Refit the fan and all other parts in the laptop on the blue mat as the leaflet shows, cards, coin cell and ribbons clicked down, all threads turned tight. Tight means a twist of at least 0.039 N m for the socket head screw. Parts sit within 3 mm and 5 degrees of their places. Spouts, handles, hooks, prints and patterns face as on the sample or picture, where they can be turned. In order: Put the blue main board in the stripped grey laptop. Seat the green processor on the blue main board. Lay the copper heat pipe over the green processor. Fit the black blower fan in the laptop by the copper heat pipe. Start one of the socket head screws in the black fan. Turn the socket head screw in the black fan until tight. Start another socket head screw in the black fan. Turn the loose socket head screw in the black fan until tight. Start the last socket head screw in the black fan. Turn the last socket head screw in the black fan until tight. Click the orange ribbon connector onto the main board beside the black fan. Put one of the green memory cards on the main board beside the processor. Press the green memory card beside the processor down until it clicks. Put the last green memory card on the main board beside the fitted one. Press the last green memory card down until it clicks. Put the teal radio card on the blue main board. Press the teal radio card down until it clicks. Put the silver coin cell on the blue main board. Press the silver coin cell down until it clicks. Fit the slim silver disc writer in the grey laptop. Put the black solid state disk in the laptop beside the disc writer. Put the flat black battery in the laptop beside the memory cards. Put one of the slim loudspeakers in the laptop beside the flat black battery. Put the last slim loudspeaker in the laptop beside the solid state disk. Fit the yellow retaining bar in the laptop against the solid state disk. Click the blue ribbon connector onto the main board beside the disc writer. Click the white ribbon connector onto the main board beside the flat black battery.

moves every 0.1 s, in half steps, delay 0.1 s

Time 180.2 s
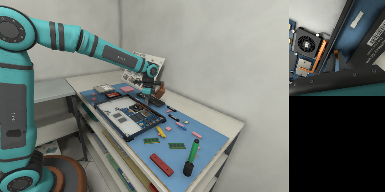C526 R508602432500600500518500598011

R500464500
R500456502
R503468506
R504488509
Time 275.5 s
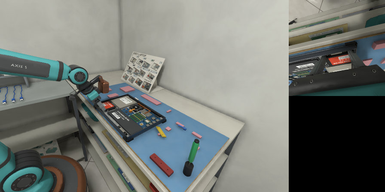C526 R441598414533590528435500576069

hold
hold
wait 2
R498484499
R503468497
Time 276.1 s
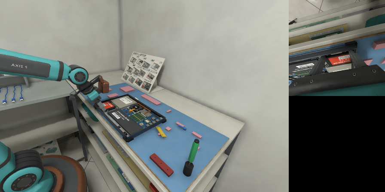C526 R442598414533590528435500576074

R520464488497502503500
R545472475494504508500
R580484458487508515500
R606492445482512521500
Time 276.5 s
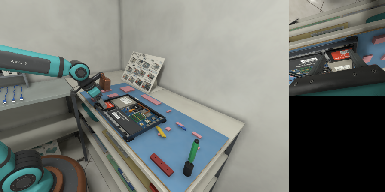C526 R447593411530592526436500577074

R621500437477516528500
R624502432474518533500
R624502430473520540500
R624500430473520542500
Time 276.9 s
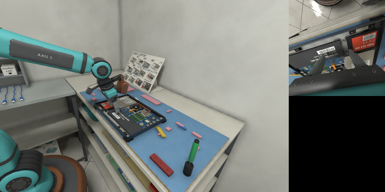C526 R466592402517598512443499582074

R622500429473520542500
R622498429474520543500
R621496430476520544500
R623496433478520543500
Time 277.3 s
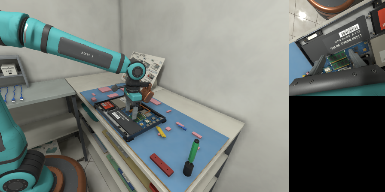C526 R489593389490599496454499589074

R621496436480516537500
R618498438484514532500
R603504449488510523500
R582512458492506514500
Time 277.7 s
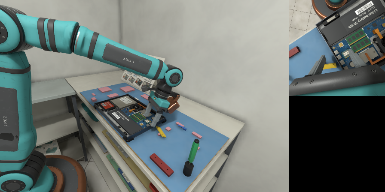C526 R512592377464593487465499594074

R552514474495502507500
R526514486
R510512495
R503508499
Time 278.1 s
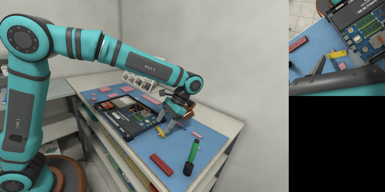C526 R524595371457589486467500595074

hold
hold
hold
R499498502504500489500
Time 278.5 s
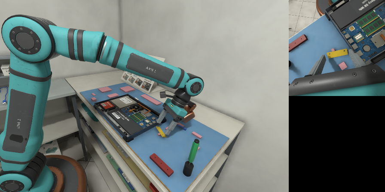C526 R525596370458589485467500595074

R499498502509500475504
R500498500513500462500
R502498501515500457500
R504498501513500462500
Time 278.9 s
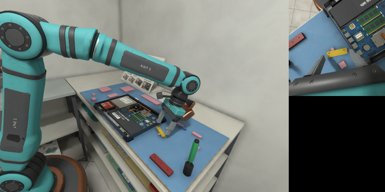C526 R525597370469595490467500594078

R503496503509500474500
R501498504505500485500
R499498502503500492500
hold
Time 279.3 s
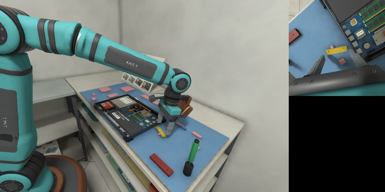C526 R526597371488599496467500594078

hold
hold
R496498501497500509500
R496498501493500521500
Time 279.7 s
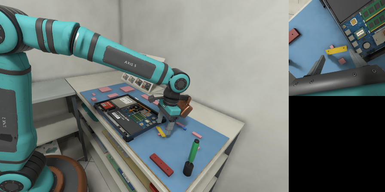C526 R526597371489599496467500594078

R496498501489500532500
R494498498486500535500
R494496498488500530500
R494496498492500523500
